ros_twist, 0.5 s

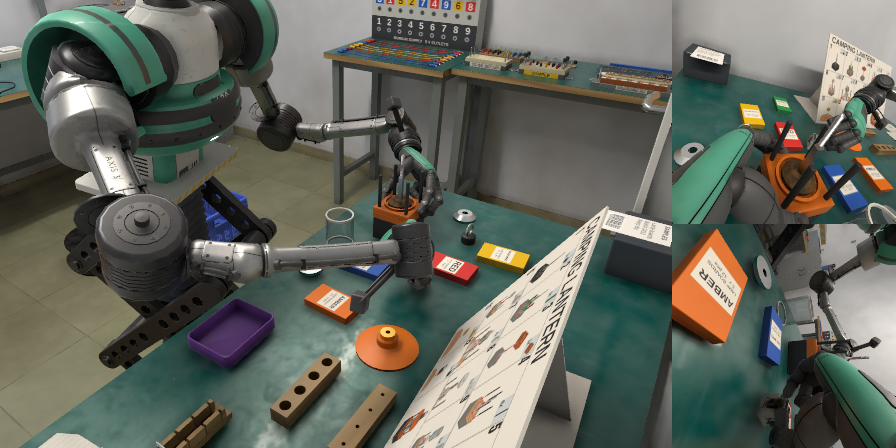R 507 -68 29, 35 52 -78, -74 66 10, 5, tips 17 32 107, 18 61 108, 6 43 75, -10 40 67, -21 39 59. L 446 103 60, -23 -82 -53, -96 28 0, 70, tips 15 -5 125, 23 -90 126, 6 -91 125, -10 -43 56, -22 -42 51. Base. Camera 615 -797 561, -28 81 -52, 95 32 -1

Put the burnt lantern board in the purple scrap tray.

right_twist: {linear: {x: 0.000, y: 0.000, z: 0.000}, angular: {x: 0.00, y: 0.00, z: 0.00}}
right_gripper: {position: 0.000}
right_thumb: {thumb_x: 0.002, thumb_y: 0.009, thumb_z: -0.006}
right_index: {index_x: 0.003, index_y: -0.009, index_z: -0.006}
right_middle: {middle_x: -0.001, middle_y: 0.000, middle_z: -0.008}
right_ring: {ring_x: 0.000, ring_y: 0.000, ring_z: -0.009}
right_little: {little_x: 0.001, little_y: 0.000, little_z: -0.009}
left_twist: {linear: {x: 0.000, y: 0.000, z: 0.000}, angular: {x: 0.00, y: 0.00, z: 0.00}}
left_gripper: {position: 0.056}
left_thumb: {thumb_x: 0.000, thumb_y: 0.000, thumb_z: 0.000}
left_index: {index_x: 0.000, index_y: 0.000, index_z: 0.000}
left_middle: {middle_x: 0.000, middle_y: 0.000, middle_z: 0.000}
left_ring: {ring_x: 0.000, ring_y: 0.000, ring_z: 0.000}
left_little: {little_x: 0.000, little_y: 0.000, little_z: 0.000}
cmd_vel: {linear: {x: 0.000, y: 0.000}, angular: {z: 0.000}}
